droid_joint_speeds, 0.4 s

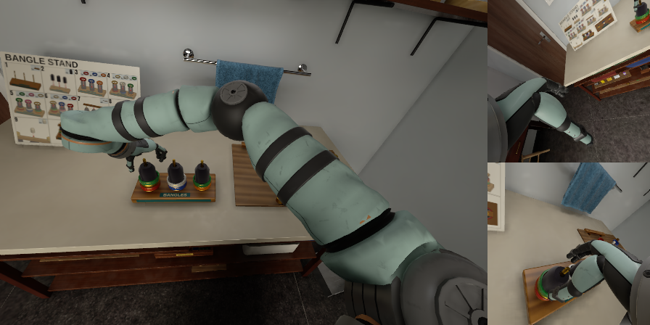R joints 115 29 -105 67 -133 109 -71, 650 -108 118, 20 4 -98, 19 -98 0, 68, tips 12 -1 104, 18 79 106, 3 79 106. L joints -24 84 80 131 134 -112 69, 337 401 305, 0 0 -100, -100 0 0, 81, tips 13 10 103, 18 -89 104, 3 -90 105. Torso joints 160. Base. Head -37 31. Camera 190 -52 520, 55 -51 -66, -58 -80 14

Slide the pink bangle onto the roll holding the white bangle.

[0.30, 0.62, -0.06, 0.75, 0.05, 0.19, -0.02, 0.15, 0.000, 0.000, 0.000, 0.000, 0.000, 0.000, 0.000, 0.000, 0.000, 0.00, 0.00, -0.01, 0.00, -0.01, 0.00, 0.00, 0.00, 0.000, 0.000, 0.000, 0.000, 0.000, 0.000, 0.000, 0.000, 0.000, 0.000, 0.000, 0.000, 0.000, 0.00, 0.00]
